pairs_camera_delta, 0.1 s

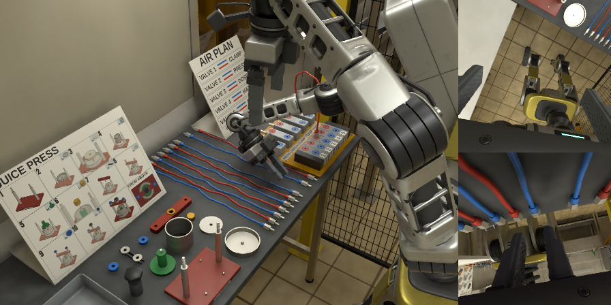R 159 65 1398, 64 77 0, 58 -48 65, 22. L 63 -90 767, 0 80 60, 35 -56 75, 110. Base. Camera 952, 0 -80 -60

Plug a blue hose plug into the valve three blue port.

R: position x=-1 y=+0 z=+1 rotation rx=+0.2 ry=+0.0 rz=+0.1 | L: position x=+0 y=+0 z=+0 | base forward=+0 left=+0 turn_left=+0.0
